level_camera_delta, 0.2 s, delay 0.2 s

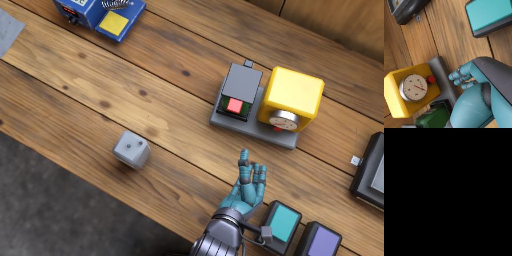R 127 731 143, 15 2 99, 46 89 -9, 93, tips 15 -10 122, 21 103 119, 4 105 123, -13 105 120, -28 101 98. Camera 878, -1 96 29, 100 1 0

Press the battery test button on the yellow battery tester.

done
